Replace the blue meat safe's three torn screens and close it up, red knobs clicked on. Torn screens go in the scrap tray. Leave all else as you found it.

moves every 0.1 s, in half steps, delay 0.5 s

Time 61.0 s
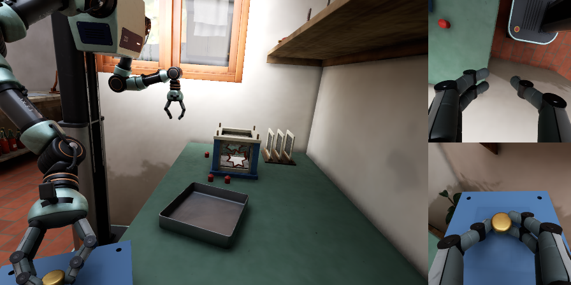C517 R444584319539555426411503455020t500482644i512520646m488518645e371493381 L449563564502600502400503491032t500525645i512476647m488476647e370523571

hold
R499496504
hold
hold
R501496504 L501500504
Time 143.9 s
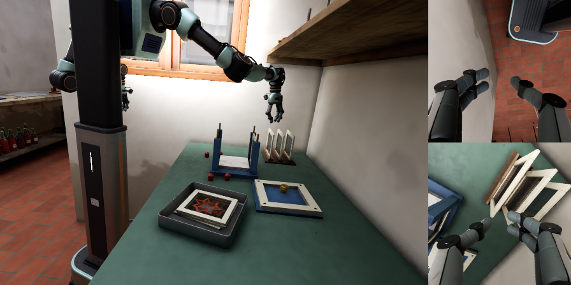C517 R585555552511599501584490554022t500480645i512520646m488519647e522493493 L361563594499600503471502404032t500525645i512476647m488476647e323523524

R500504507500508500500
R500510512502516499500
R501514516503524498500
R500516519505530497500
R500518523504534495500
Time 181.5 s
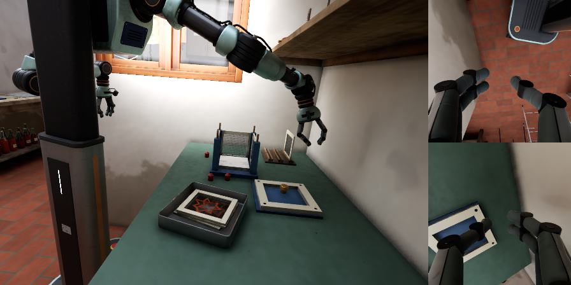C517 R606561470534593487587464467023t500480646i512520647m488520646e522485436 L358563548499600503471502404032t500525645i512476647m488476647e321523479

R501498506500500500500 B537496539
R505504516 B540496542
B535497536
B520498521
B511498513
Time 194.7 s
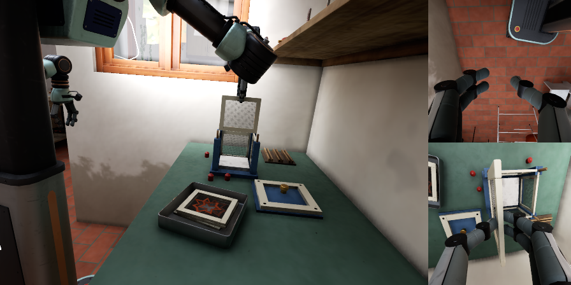C517 R529526487501598519508481598004t500489645i512510646m488510646e521493401 L347563481499600503484502401032t500525645i512476647m488476647e321523407

R497510499
hold
hold
R497516497
R497542499
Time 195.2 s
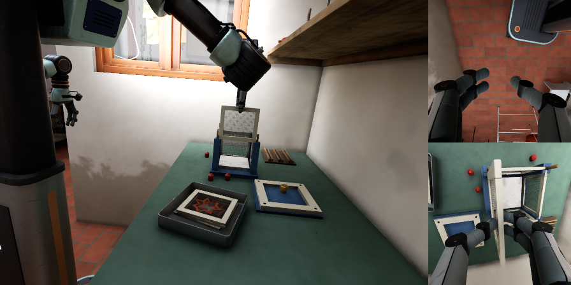C517 R529536487501598519509481598004t500489645i512510646m488510646e518498400 L347563481499600503484502401032t500525645i512476647m488476647e321523407

R497566499
R497584499
R497592499
R497592497
R498578496
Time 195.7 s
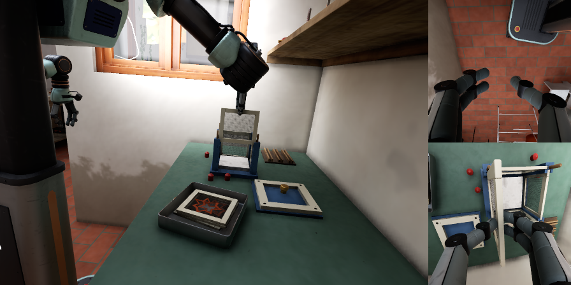C517 R529539487501598519509481598004t500489645i512510646m488510646e517499400 L347563481499600503484502401032t500525645i512476647m488476647e321523407

R499558498
R497540499
R497524499
R499510498
hold
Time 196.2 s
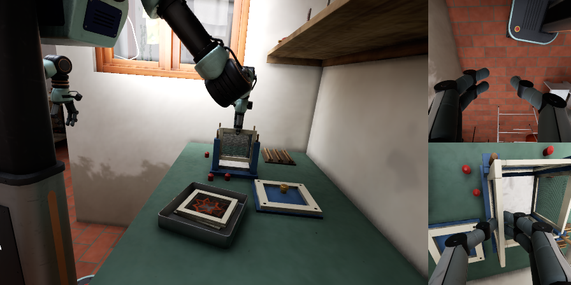C517 R529562488501598519509481598004t500489645i512510646m488510646e507509400 L347563481499600503484502401032t500525645i512476647m488476647e321523407

hold
Rt500508496i500495498m500495498
R497496499t500503499i500498500m500498500
R497494499t500499500i500501500m500501500
R499488498
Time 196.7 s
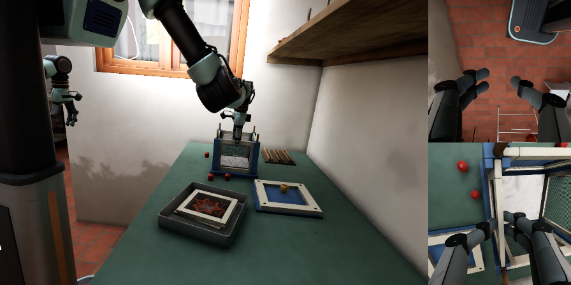C517 R529572488501598519508481598003t500489645i512510646m488510646e503513401 L347563481499600503484502401032t500525645i512476647m488476647e321523407

R499474498t500499500i500502500m500502500
R501458493t500501500i500500499m500500499
R516454473495502498500t500496500i500505500m500505500
R533462447488502499500t500486500i500513500m500513500
R546484426489500501500t500481500i500519501m500519501
R549508416492498502500i500515500
R551526415493496503500m500509500
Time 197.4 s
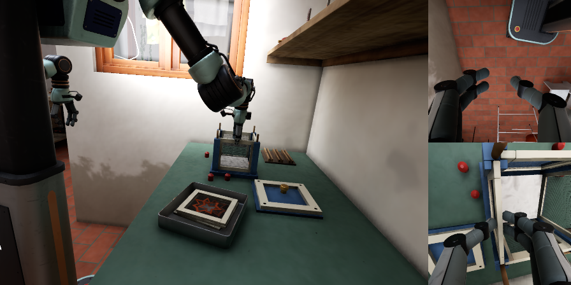C517 R529569488501598519509481598008t500487646i512512647m488512646e504512401 L347563481499600503484502401032t500525645i512476647m488476647e321523407

R550536418496496506500
R550540422499496507500
R552542421496494506500
R555542422496496506500
R553542423496496506500
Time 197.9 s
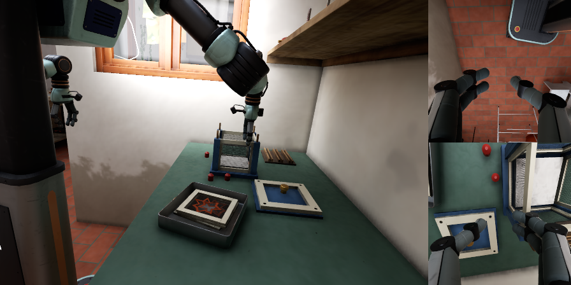C517 R540565471501599511508489599042t500470646i512529647m488529647e515500390 L347563481499600503484502401032t500525645i512476647m488476647e321523407

R551542419494498505500
R546544422492500502500
R542548424493500499500
R540552424494502496500
R537554432494504492500
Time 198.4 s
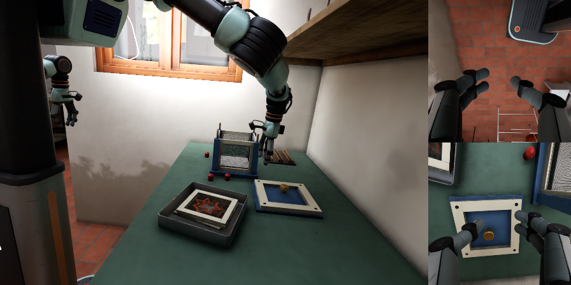C517 R555577450495600508505492600046t500468646i512531647m488531647e521489381 L347563481499600503484502401032t500525645i512476647m488476647e321523407

R534554440495506489500
R524544461498504490500
R514532478498502492500
R505516491
hold
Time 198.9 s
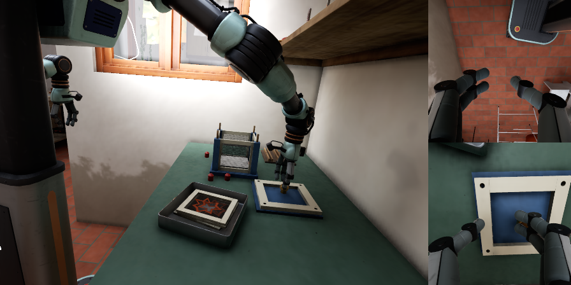C517 R567590429494600502505498600046t500468646i512531647m488531647e519492381 L347563481499600503484503401032t500525645i512476647m488476647e321523407

hold
hold
hold
hold
R498496501
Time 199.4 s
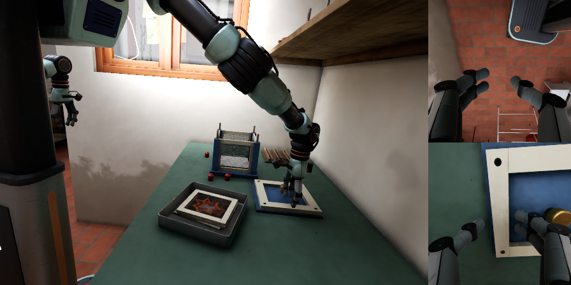C517 R572600421500600500508500600046t500468646i512531647m488531647e515498385 L347563481499600503484502401032t500525645i512476647m488476647e321523407

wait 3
R502514499t500504499i500497499m500497499
R502530499t500514496i500489498m500489498
R500536500t500505500i500495500m500495500
R500530500t500503501i500497501m500497501
R498518501t500501502i500497501m500497501
Rt500503501
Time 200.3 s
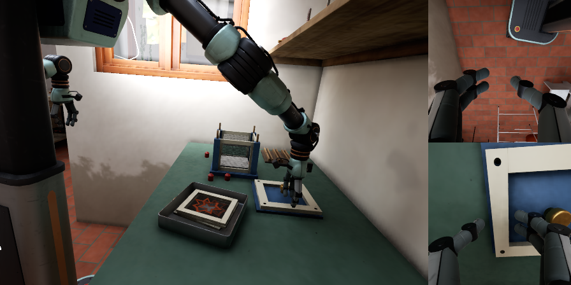C517 R573600421500600500508500600045t500468646i512531647m488531647e515498385 L347563481499600503484502401032t500525645i512476647m488476647e321523407

R498498496t500502500i500496500m500496500
Rt500499500i500500501m500499500
Rt500515495i500489497m500489497
Rt500529487i500478492m500478492
Rt500537479i500470487m500471487
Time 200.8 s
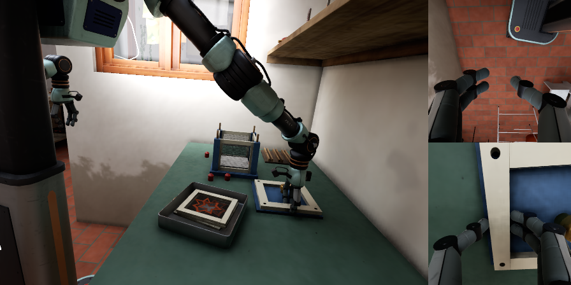C517 R573608421500600501508499600030t500476646i512523646m488523646e513503396 L347563481499600503484502401032t500525645i512476647m488476647e321523407

Ri500471487
Rt500535480i500470487m500470487
R498494496506500499500
R498486496511500499500
R501466497510500498500
R500446500508500498500
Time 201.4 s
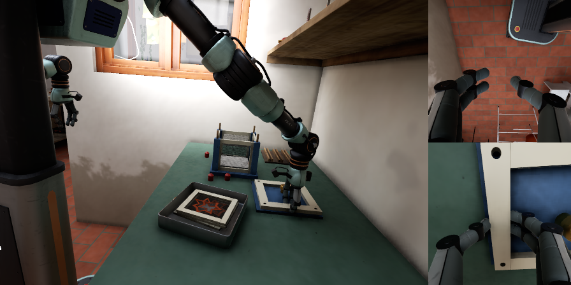C517 R573608421500600500508499600024t500480645i512521646m488521646e513503396 L347563481499600503484502401032t500525645i512476647m488476647e321523407

R502430504504498500500i500469486m500469486
R507422510502496504500
R520412519500488504500
R533406529502480505500
R535404539505472506500
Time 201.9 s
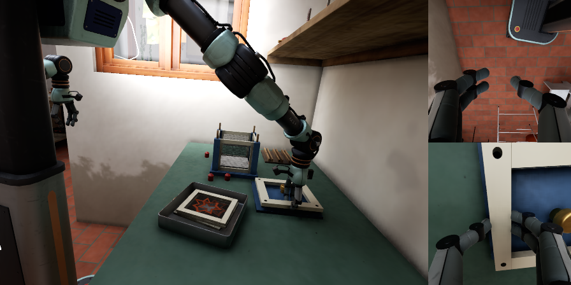C517 R574603421501600506508494599024t500481644i512522647m488522647e514501389 L348563481498600503484502401032t500525645i512476647m488476647e321523407

R529406544506468508500
R519406551508466507500
R504414557508466507500
R486426570505472506500
R469436580503482503500t500533482i500468485
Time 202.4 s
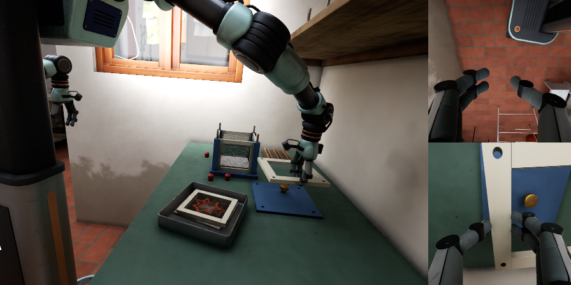C517 R579581426497600508497492600024t500481644i512522647m488522647e522487381 L347563481498600503484502401032t500525645i512476647m488476647e321523407

R450452582500496500500
R437466579497508497500
R425478576496518495500
R415484570496524495500
R409488561498528495500
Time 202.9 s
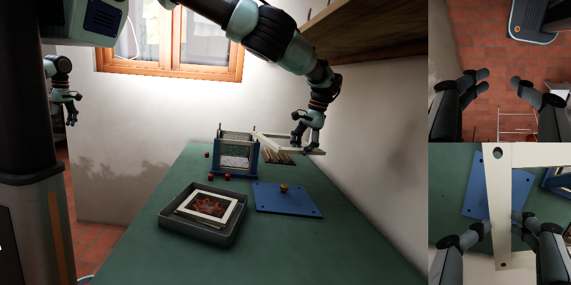C517 R580560442488599510469486594024t500481644i512522647m488522647e527480388 L347563481498600503484502401032t500525645i512476647m488476647e321523407

R406492554498530495500
R401496548498530496500
R398496547500530496500
R404498544498524495500
R412500543498518496500
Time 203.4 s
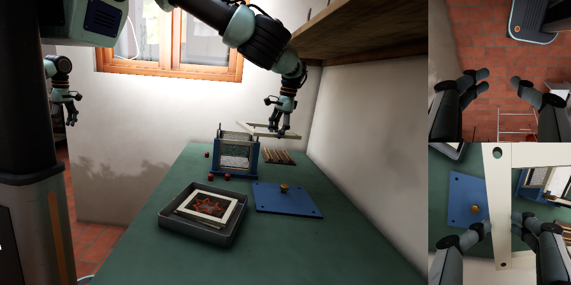C517 R562553463493599507481492598024t500481644i512522647m488522647e526484391 L347563481498600503484502401032t500525645i512476647m488476647e321523407

R434502539499510498500
R459504530
R481502515
hold
Rt500533483m500468485
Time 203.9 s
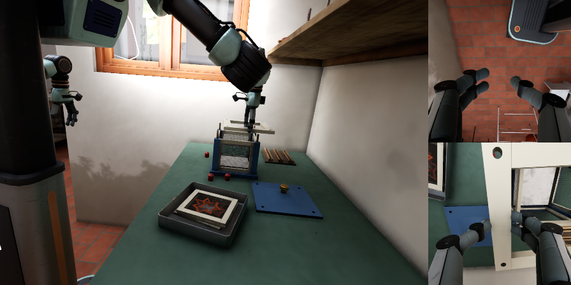C517 R536553476499600505506495600024t500481644i512522647m488522647e518498395 L347563481498600503484502401032t500525645i512476647m488476647e321523407

hold
R497496497502502499500
R497496499
R500498509
R501502526504500498500
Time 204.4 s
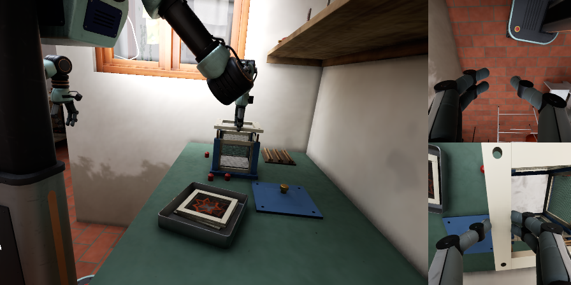C517 R529554482500600504508496600024t500481644i512522647m488522647e509507403 L347563481499600503484502401032t500525645i512476647m488476647e321523407

R498506529
R498512519
R499516507
R497518499
R498514496
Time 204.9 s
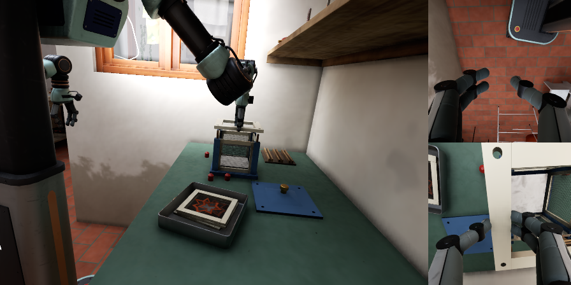C517 R529554483500600505509495599024t500481644i512522647m488522647e509508404 L347563481499600503484502401032t500525645i512476647m488476647e321523407

R499506498
R497500499502500499500
R497496499
hold
R499504498
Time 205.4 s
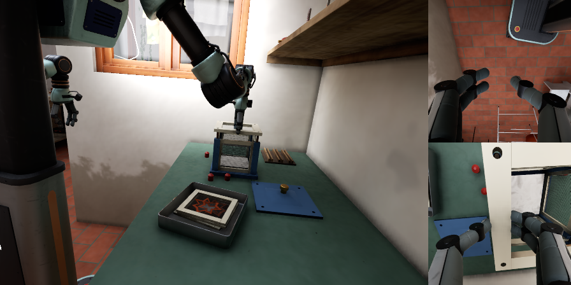C517 R529559487501600506509494599024t500481644i512522647m488522647e505511408 L347563481499600503484502401032t500525645i512476647m488476647e321523407

R499520498
R497530499
R497530499
R499522498t500517494i500483494m500483494
Rt500499500i500499500m500499500
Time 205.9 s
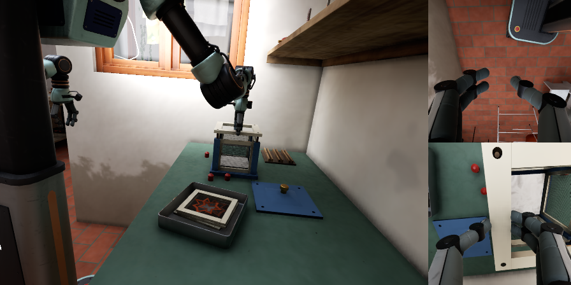C517 R529560487501600506509494599024t500481644i512522647m488522647e505511408 L347563481499600503484502401032t500525645i512476647m488476647e321523407

R497500497t500499500i500501500m500501500
Rt500498500i500503500m500503500
Rt500497500i500503500m500503500
Rt500497500i500503500m500503500
Rt500497500
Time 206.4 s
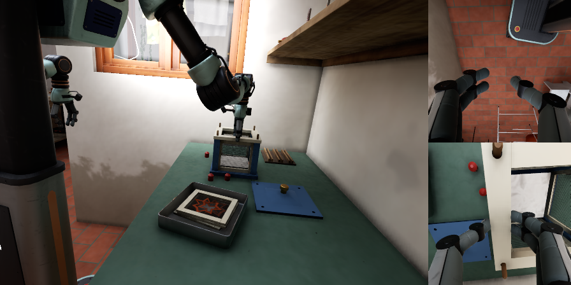C517 R530567487501600506509494599025t500480644i512522647m488522647e502513409 L347563481499600503484502401032t500525645i512476647m488476647e321523407

Rt500497501
hold
Rt500497501
Rt500498500
hold
hold
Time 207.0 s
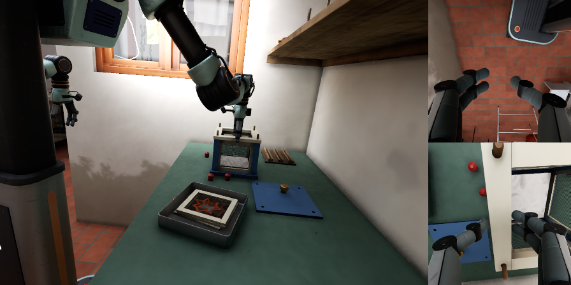C517 R529567487501600506509493599035t500475645i512527647m488527647e502513408 L347563481499600503484502401032t500525645i512476647m488476647e321523407

hold
R499476498
R503458497501498502500t500498500i500502499m500502499
R519458480506492508500
R538468458511488515500i500502500m500502500
R553482434512494512500
R560498420506502504500
R563518421495508494500
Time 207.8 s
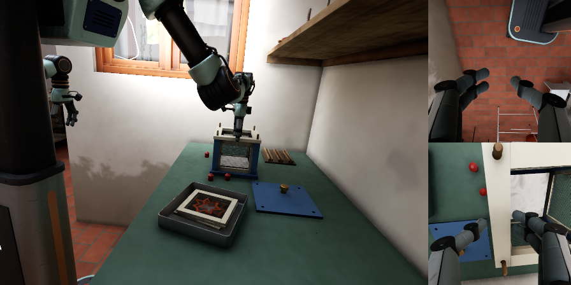C517 R529564487501600507509493599038t500472645i512527647m488527647e503513408 L347563481499600503484502401032t500525645i512476647m488476647e321523407

R565536431485510487500
R567548445482506490500
R570554451487500500500
R569556453496494511500
R569554453503490516500
